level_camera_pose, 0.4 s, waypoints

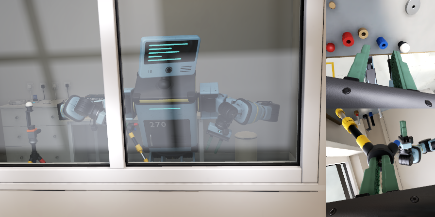R -191 348 1563, 90 44 -9, 13 -7 99, 6. L 214 500 1632, -36 92 14, -92 -38 12, 33. Base. Camera 643, -1 17 98, 100 4 0
R452587641590544491513493599006 L553625658464592514408462512033 B500500500

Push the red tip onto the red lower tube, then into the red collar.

R452587641590544491512494599000 L571647672500600498410501544033
